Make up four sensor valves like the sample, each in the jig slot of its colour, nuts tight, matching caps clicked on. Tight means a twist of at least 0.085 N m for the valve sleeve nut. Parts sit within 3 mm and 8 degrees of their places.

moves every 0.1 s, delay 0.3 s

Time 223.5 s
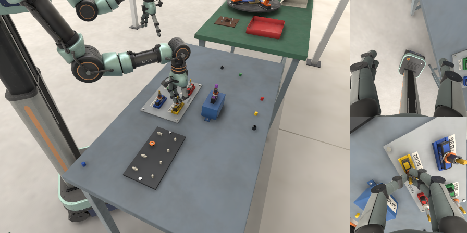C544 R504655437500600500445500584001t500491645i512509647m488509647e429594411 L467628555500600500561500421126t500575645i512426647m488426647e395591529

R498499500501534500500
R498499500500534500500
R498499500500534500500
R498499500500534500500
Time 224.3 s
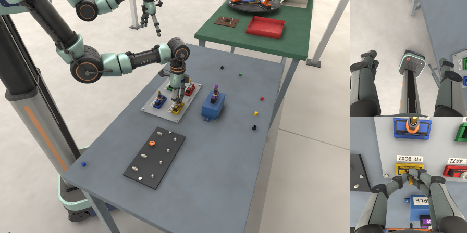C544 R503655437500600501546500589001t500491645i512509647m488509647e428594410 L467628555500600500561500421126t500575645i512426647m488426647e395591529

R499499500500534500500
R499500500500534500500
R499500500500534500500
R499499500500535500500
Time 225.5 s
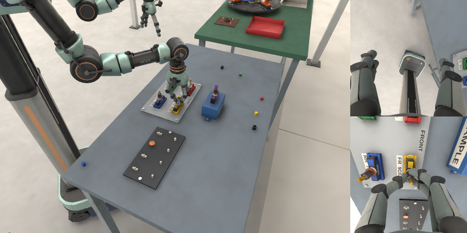C544 R503655438501600500590500456001t500491645i512508646m488509647e427595411 L467628555500600500561500421126t500575645i512426647m488426647e395591529

R499499500500529500500
R499499500501519500500m500485493
R499499499500499500500
R499499499
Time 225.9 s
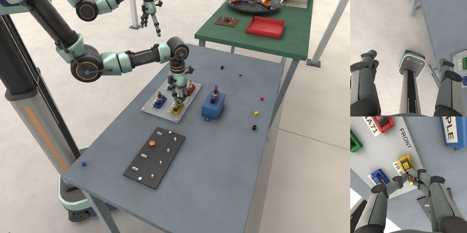C544 R503655438500600500562499421001t500491645i512508646m488509647e428594411 L467628555500600500561500421126t500575645i512426647m488426647e395591529

hold
hold
hold
Rt500515493i500490495m500486494
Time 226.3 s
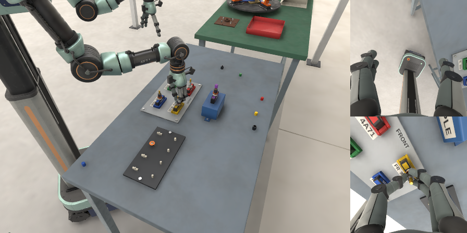C544 R503655438500600499559499419001t500491645i512508646m488509647e428594411 L467628555500600500561500421126t500575645i512426647m488426647e395591529

Rt500507497i500495498m500494498
Rt500499500i500501500m500501500
Rt500498500i500502500m500502500
Rt500498500i500503500m500503500
Rt500497500i500504500m500504500
Rt500493500i500508500m500507500
Rt500493499i500509500
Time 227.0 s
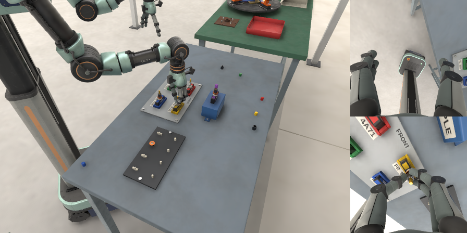C544 R503655438500600499559499419005t500488646i512509647m488511647e428594411 L467628555500600500561500421126t500575645i512426647m488426647e395591529

Rt500496500i500506500
Ri500502500m500501500
hold
Ri500499500
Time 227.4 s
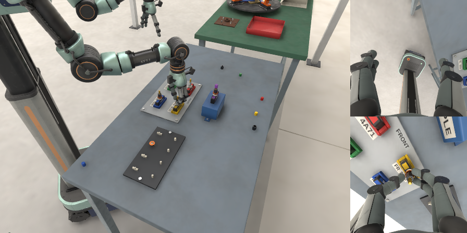C544 R503655438500600499559499419017t500482645i512516646m488517647e428594411 L467628555500600500561500421126t500575645i512426647m488426647e395591529

R499498500t500499500i500501500m500501500
R499492500t500497500i500502500m500502500
R499485499
R498479496500502500500
R496475492500505500500i500501500
R490483481500513500500
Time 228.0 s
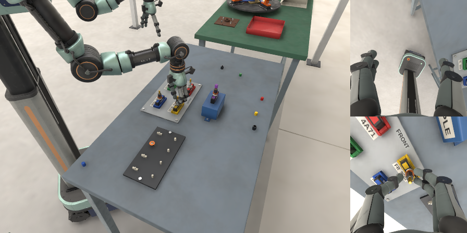C544 R503654438500600500559499419022t500480646i512519647m488519647e428594411 L467628555500600500561500421126t500575645i512426647m488426647e395591529

R484495467500522500500
R478507453501529500500
R474513445501534500500
R472515440500536501500
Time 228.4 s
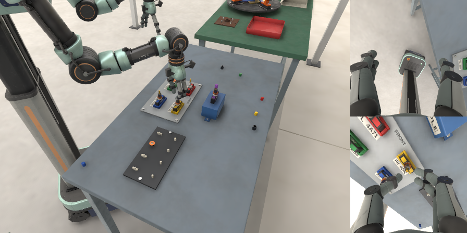C544 R501645435501600499551499414025t500478646i512520647m488520647e426595408 L467628555500600500561500421126t500575645i512426647m488426647e395591529

R473514441500533501500
R473515443501531500500
R474514447501529500500
R480510460500522500500
